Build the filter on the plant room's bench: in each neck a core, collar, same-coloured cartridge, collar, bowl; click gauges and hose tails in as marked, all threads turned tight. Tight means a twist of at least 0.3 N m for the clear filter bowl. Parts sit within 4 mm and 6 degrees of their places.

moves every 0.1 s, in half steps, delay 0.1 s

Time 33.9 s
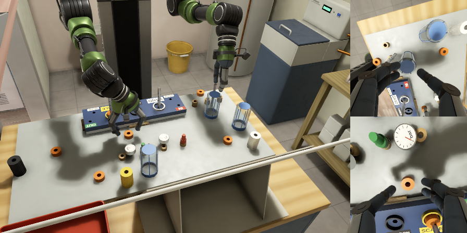C542 R467670422499600500403499474052t500465646i512534647m488534647e415597495 L548641457500600500503500400034t500526645i512475647m488475647e510602551

R473500493 L475500494 B499510500
R476500496 L476500496 B500510500
R477498497 L476498496 B500509500
R480498497 L479498496 B500508500
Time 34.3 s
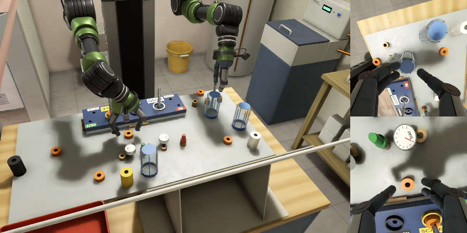C542 R467670422499600500403499474052t500465646i512534647m488534647e419598497 L548641456500600500503500400034t500526645i512475647m488475647e515602553

R482500496 L482498496 B499507500
R482500496 L483498497 B499507499
R486498497 L484498499 B500505500
R487498499 L487498499 B500504500
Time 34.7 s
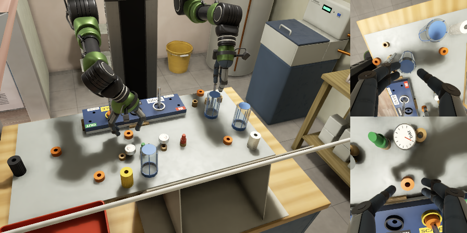C542 R466670422499600500403499474052t500465646i512534647m488534647e421598498 L548641456500600500503500400034t500526645i512475647m488475647e517602554

R490498499 L490500499 B500504500
R490500499 L491500497
B500502500
L496498501
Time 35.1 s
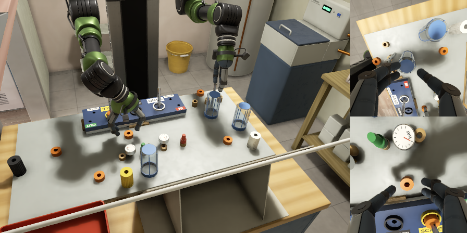C542 R466670422499600500403499474052t500465646i512534647m488534647e422598498 L547641456500600500503500400034t500526645i512475647m488475647e519602554

hold
R499498501
hold
hold
hold
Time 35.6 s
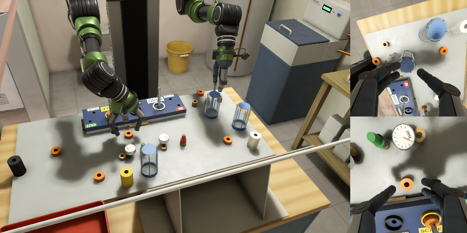C542 R466670422499600500403499474052t500465646i512534647m488534647e422598498 L547641456500600500503500400034t500526645i512475647m488475647e519602554

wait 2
Re500508500 L499496501e501508496
R499496501e499518501 Le503518494
Re500530503 Le503528491
Re499538504 Le503536489
